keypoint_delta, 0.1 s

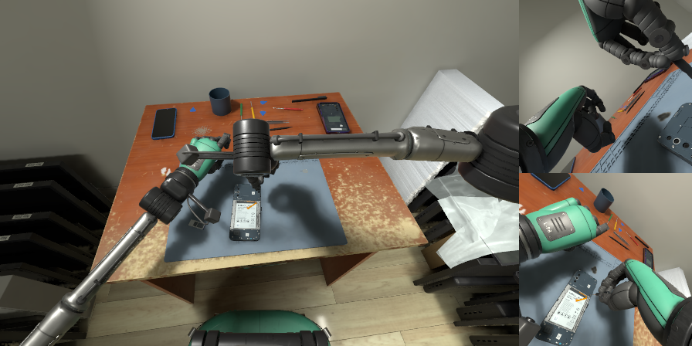R -8 413 285, 7 99 -9, 5 9 100, 0, tips 13 38 124, 21 48 122, 4 54 123, -9 33 67, -19 34 62. L -94 434 401, 26 63 73, -38 76 -52, 10, tips 17 -29 107, 18 -65 108, 6 -43 74, -10 -40 66, -21 -40 60. Base. Head 0 44. Camera 1258, 0 80 60, 100 0 0

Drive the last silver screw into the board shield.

R500500500500500496500501505t498508497i500499500m501495498r500500500l501500500 L500500500502497503498504498t500500500i500501500m500500500r500500499l500500500 B500500500 E500500
